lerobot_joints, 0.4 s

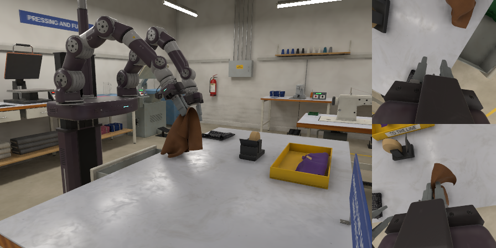R joints -17 26 25 81 -36 17 48, 610 -65 1049, 57 -1 -82, 0 -100 1, 10. L joints -4 39 2 101 17 22 -89, 548 132 985, 27 -13 -95, -94 -23 -24, 36. Torso joints 749. Base. Camera 1147 -939 1195, -51 84 -19, 85 52 0
{"right_j1.pos": -16.6, "right_j2.pos": 25.5, "right_j3.pos": 25.3, "right_j4.pos": 81.3, "right_j5.pos": -35.9, "right_j6.pos": 17.2, "right_j7.pos": 48.4, "right_grip.pos": 11, "left_j1.pos": -3.8, "left_j2.pos": 39.4, "left_j3.pos": 1.9, "left_j4.pos": 100.8, "left_j5.pos": 17.1, "left_j6.pos": 22.2, "left_j7.pos": -89.0, "left_grip.pos": 38, "t1.pos": 749.1, "forward.pos": 0.0, "left.pos": 0.0, "turn_left.pos": 0.0}

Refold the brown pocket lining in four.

{"right_j1.pos": -14.7, "right_j2.pos": 40.9, "right_j3.pos": 19.4, "right_j4.pos": 70.2, "right_j5.pos": -28.7, "right_j6.pos": 17.7, "right_j7.pos": 39.9, "right_grip.pos": 6, "left_j1.pos": -7.3, "left_j2.pos": 44.6, "left_j3.pos": 0.6, "left_j4.pos": 95.5, "left_j5.pos": 1.1, "left_j6.pos": 28.3, "left_j7.pos": -81.5, "left_grip.pos": 38, "t1.pos": 749.1, "forward.pos": -0.1, "left.pos": -0.1, "turn_left.pos": 0.0}
